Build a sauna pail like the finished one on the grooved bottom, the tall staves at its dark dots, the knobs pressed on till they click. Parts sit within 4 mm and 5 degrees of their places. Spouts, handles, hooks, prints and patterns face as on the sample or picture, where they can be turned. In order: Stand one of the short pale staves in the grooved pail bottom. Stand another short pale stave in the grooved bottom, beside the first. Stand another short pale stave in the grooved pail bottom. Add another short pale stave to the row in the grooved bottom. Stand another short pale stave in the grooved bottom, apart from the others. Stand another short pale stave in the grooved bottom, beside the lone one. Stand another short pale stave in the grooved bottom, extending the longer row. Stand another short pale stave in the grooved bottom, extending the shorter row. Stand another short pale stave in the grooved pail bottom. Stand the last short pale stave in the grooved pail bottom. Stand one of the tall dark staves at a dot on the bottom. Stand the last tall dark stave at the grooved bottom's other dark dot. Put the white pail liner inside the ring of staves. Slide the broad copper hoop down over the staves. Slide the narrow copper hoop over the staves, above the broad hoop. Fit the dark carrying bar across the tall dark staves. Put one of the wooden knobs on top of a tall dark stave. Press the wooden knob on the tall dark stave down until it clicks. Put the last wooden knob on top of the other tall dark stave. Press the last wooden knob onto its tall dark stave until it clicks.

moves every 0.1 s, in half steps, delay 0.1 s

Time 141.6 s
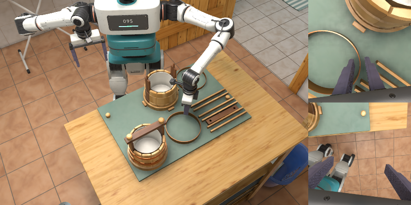C554 R415753498500600500404500471128e346708516 L533809459500600500525500597026e577722518

L500526500
L500512500
hold
hold
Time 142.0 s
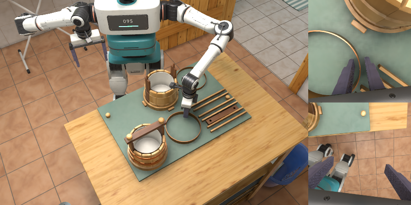C554 R415753498500600500404500471128e346708516 L533814459500600500525500597026e576724517

L500500500500500500474
hold
hold
hold
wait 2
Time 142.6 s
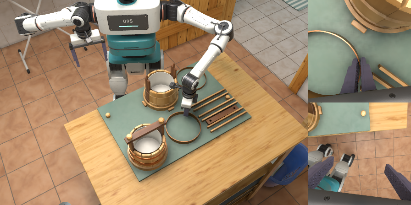C554 R415753498500600500404500471128e346708516 L533814459500600500525500597003e576724517

L500496500
L500486500
L500470500
L498454499
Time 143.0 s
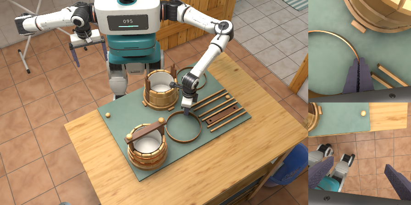C554 R416753498500600500404500471128e346708516 L533812460500600501525499597002e576724517

L498450499
L500464500
L500480500
L500492500
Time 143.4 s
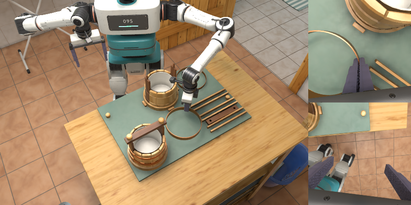C554 R415753498500600500404500471128e346708516 L533804460500600501525499597002e577721518

hold
L501498498
hold
L500492500
L500480500
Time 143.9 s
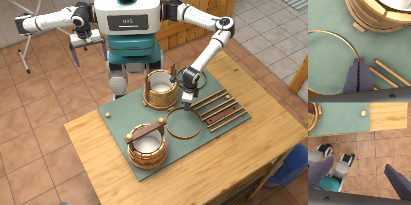C554 R416753498500600500404500471128e346708516 L533803459500600501525499597002e577720518

L498456499497500501500e502478507
L498428499e502466511
L500404500
L500386500
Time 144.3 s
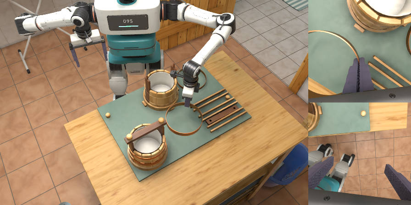C554 R416753498500600500404500471128e346708516 L533794459500600500525500597002e577716520

L500378500
L500376500
L498386499e480454501
L496402501500498500500e477456498
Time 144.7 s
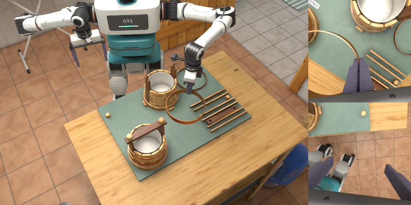C554 R415753498500600500404500471128e346708516 L533764459499600500525500597002e576707521

L482428502500490500500
L461458501498482499500
L435482502498472499500
L411494506500460500500
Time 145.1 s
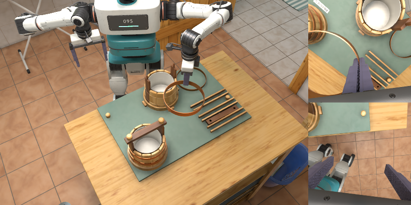C554 R416753498500600500404500471128e346708516 L527751460500600500515500599002e571700520

L393498508499450502500e446470472
L383500507497446501500
L378500507497444501500
L376500509499442502500
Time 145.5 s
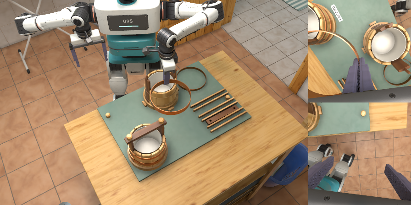C554 R415753498500600500404500471128e346708516 L503750461501600500476500597002e558694514

L376498509499442502500
L378498509497442501500e407474481
L378498509497442501500e400476488
L378498507497442501500e397484491
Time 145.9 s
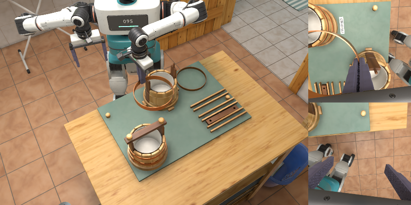C554 R415753498500600500404500471128e346708515 L475750463500600500436500577002e538688507

L380500508497442501500e394492494
L382504509497444501500e392500499
L395518507497452501500e402510501
L418540504497462501500e425520496
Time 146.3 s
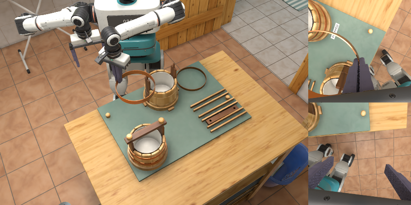C554 R415753498500600500404500471128e346708516 L448751465500600500410500543002e514687506

L446564504499474502500e453526489
L470584502499484502500e478528486
L487596500e490532481
L498596499e496532482
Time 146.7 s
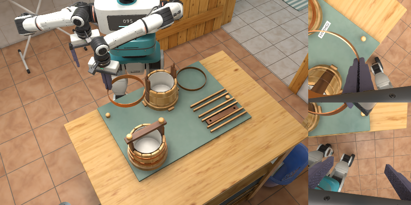C554 R415753498500600500404500471128e346708516 L437767466499600500403499526002e503692504

L500596500
L502594501
L501594503
L500594500
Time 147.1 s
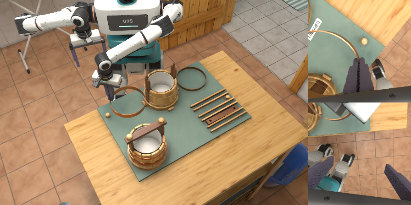C554 R415753498500600500404500471128e346708516 L437786466499600499403499526002e502701500

L500584500
L500566500
L500550500e498540489
L500540500e501538490
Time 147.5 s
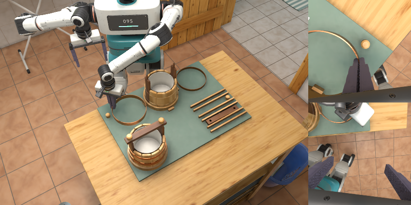C554 R415753498500600500404500471128e346708516 L437805466499600500403499526002e501710497

L503532499e496524494
L503526499
L500518500
hold
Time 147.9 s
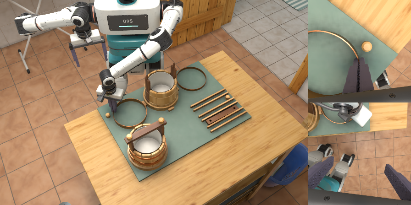C554 R415753498500600500404500471128e346708516 L437814466499600499403499526002e501716496

hold
L499500502501500498500
hold
L500498500
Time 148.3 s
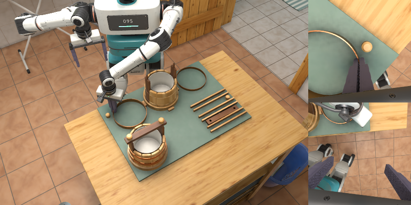C554 R415753498500600500404500471128e346708516 L437814466500600500403500526002e500717496

hold
L500498500500498500520
L500500500
hold
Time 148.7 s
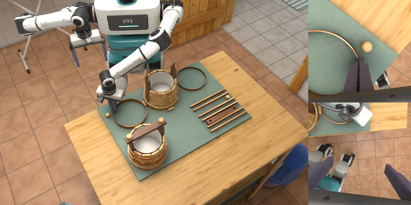C554 R415753498500600500404500471128e346708516 L437814466499600500403499525002e500717496

hold
hold
hold
L500494500
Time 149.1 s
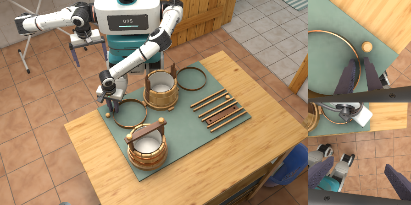C554 R415753498500600500404500471128e346708516 L437814466500600500403500525022e500717496

L502484501
R505500498500498500484 L506470496500498500500
R513500492 L515456488500492500500
R529500483500494500500 L529456479500480500540
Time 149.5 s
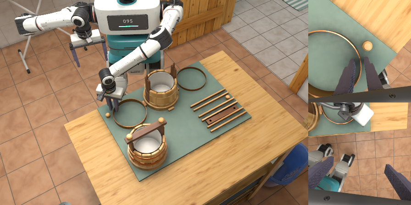C554 R416753498500600500404500470128e346708515 L438809465500600500403500524022e501715496

R550500473500488500500 L544474467500470500540
R569500461500486500500 L560490451500460500540
R583500451500482500500e580486450 L575498440502450501540
R588508449500480500500e580490454 L582500436502446501540
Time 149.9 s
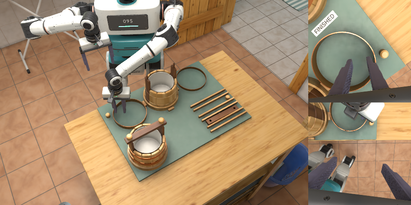C554 R429753491500600500408500462112e356706507 L449804456500600499400500497046e508711495

R583524453499482497500 L579500439501446498540
R564548464499486497500 L570500447501452498537
R540572476498490499500 L553500458500462500500
R522592487 L539500469498474499500
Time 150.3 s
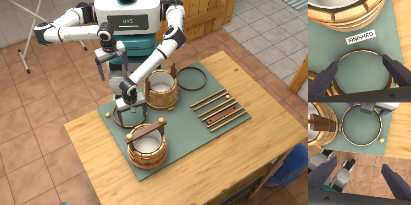C554 R445761482500600501413500451112e372707498 L466804444500600501409500460112e516713494

R508606494 L526500480498484499500
R500610500e490550492 L512500490500492500500
R500610500e491548495
R500602500 L500500500
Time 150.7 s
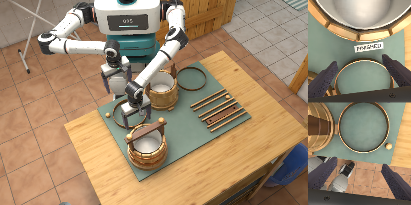C554 R447781481500600500414500450112e373718495 L470804440499600500414500450112e518714494

R500588500
R500566500
R499542502
R500522500
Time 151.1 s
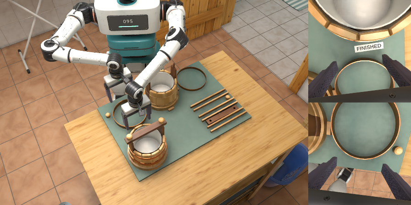C554 R447802481500600500414500450112e373728494 L470804440500600500414500450112e518714494

hold
hold
hold
R500510500 L499512502
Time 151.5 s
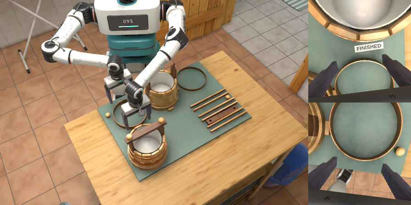C554 R447804481500600500414500450112e373729494 L470804440500600500414500450112e518714494

R499522497 L497524501
R499534496 L497534503
R502540494 L497540503
R503536497 L497536503
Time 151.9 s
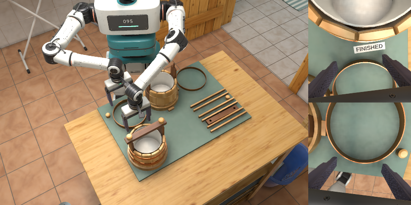C554 R447810480500600500414500450112e373732494 L470810441500600500413500450112e518716493

R501526496 L499526504
R505512493 L495512507
R508504490 L493504513e505504498
R508500488 L493500513e507502498
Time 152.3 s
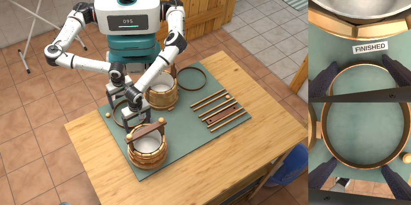C554 R447814479500600500414500450112e375735493 L469814442500600500414500450112e517719493

R507500487 L494500511e503500499
R506498489 L492500510500500500500
R506496489 L492498512
R506486489 L492488512
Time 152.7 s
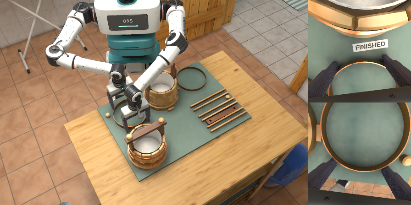C554 R448815478499600501414500449112e376735493 L469814443500600499414500449112e518719493

R507470487 L490472511
R506440489 L489446513
R506414489 L489420513
R506396489 L491400514
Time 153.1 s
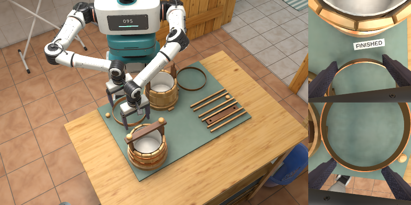C554 R448806478499600501414500449112e376732493 L469805443501600498414500449112e519715493

R506386489 L489390513
R504382489 L489386513
R504380489e506436508 L489386513
R506380489 L491386514
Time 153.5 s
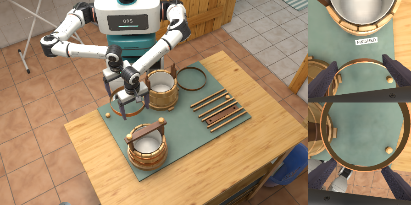C554 R448782478499600501414500449112e376720494 L469781443501600498414500449113e521704497

R509384493 L492390516
R519400500 L502404524
R533420510 L516422533
R556448527 L540452548
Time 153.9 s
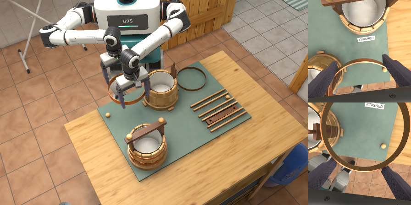C554 R450759479499600501414500449112e379708496 L471759444501600498414500449113e520695501

R577474540 L562478565e585460535
R589488549e570474500 L574490571
R592494550 L575496574
R592496550 L575498574
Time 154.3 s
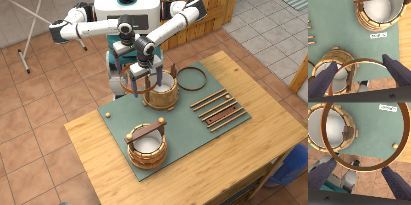C554 R466754490499600501414499449113e391702495 L487754455500600498414499449113e537687508

R591498550 L575500574
R585498547 L572500571
R577496540 L564500563506500500500
R558496527 L544500550
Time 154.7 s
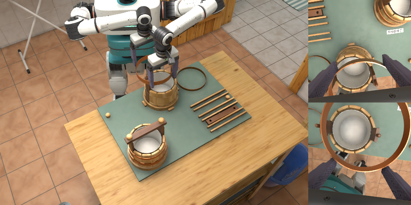C554 R482755502499600501414499449113e409699497 L503754467500600497414499449113e558686519

R538498512 L523500536
R520498499 L505500521
L495500515
hold
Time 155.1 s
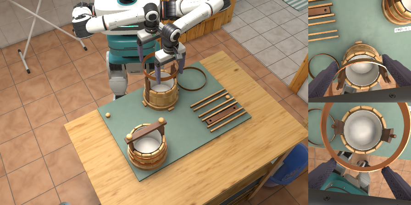C554 R490754508499600501414500450113e417699499 L510754472500600498414499449113e565687525

hold
R506508489 L493510513
R506524489 L493526513
R507544487 L492546512
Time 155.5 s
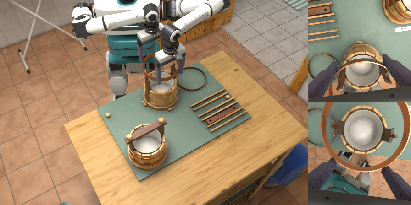C554 R490755508499600501414500449113e416699499 L510755473500600498414500449113e565687525

R505558487 L492562512e501512490
R505566487 L492570512
R506568489e499524491 L492572512
R506568489e503524492 L492570512
